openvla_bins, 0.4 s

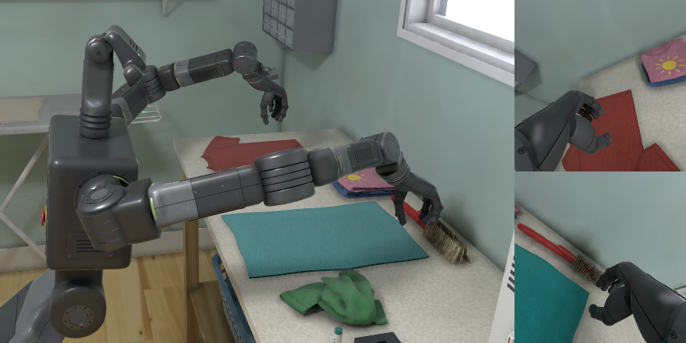R 363 108 1458, 4 90 43, 96 -16 23, 36, tips 15 22 124, 21 72 125, 4 72 125, -12 73 122, -28 75 109. L 47 -159 1879, -4 92 40, -76 23 -60, 36, tips 15 -21 124, 21 -72 125, 4 -72 125, -12 -73 122, -28 -75 109. Base. Camera 1638, 3 -91 -40

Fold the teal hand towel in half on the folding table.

133 134 132 128 126 131 95 128 128 128 128 128 128 128 128 128 128 128 128 128 128 128 180 152 86 128 150 139 95 128 128 128 128 128 128 128 128 128 128 128 128 128 128 128 128 128 128
